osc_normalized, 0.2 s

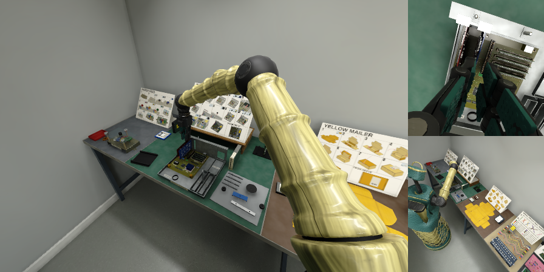R 933 -39 173, 0 0 -100, -63 -78 0, 13. Base. Head -10 35. Camera 137 -16 727, 81 -14 -58, -17 -98 0

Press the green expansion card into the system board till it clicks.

[-0.006, -0.043, 0.062, 0.000, 0.000, 0.000, 0.05, 0.000, 0.000, 0.000, 0.000, 0.000]
